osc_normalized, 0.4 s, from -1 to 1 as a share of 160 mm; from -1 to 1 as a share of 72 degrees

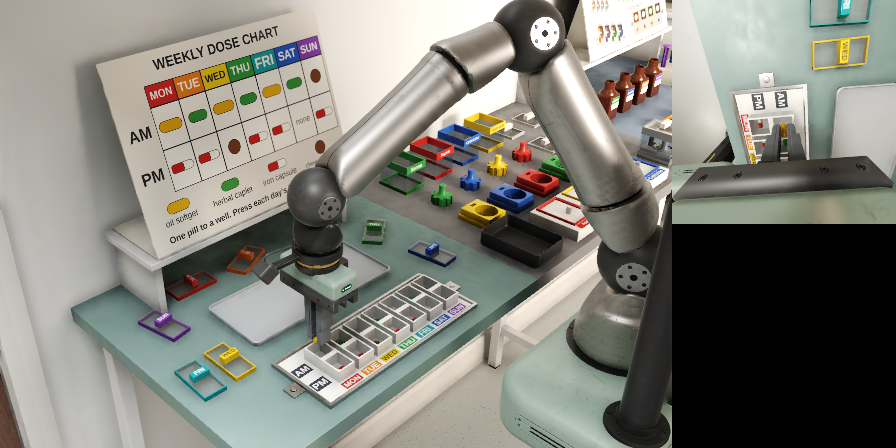R 308 405 905, 0 0 -100, 100 0 0, 8. Base. Camera -356 1006 1616, 62 -60 -51, -70 -72 -1

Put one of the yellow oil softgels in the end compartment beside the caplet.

[-0.008, 0.004, -0.056, 0.000, 0.000, 0.000, 0.90, 0.000, 0.000, 0.000]
